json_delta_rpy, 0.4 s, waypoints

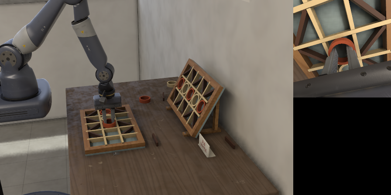R 411 -102 41, 1 -1 -100, -100 0 -1, 22. Base. Camera 283 -1470 755, 19 89 -41, 98 -22 -2

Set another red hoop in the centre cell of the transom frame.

{"arm": {"position": {"x": 0.6, "y": -0.1, "z": -2.6}, "rotation": {"roll": 0.0, "pitch": 0.0, "yaw": 19.5}, "grip": 0.23}, "base": {"forward": 0.0, "left": -0.1, "turn_left": 0.0}}
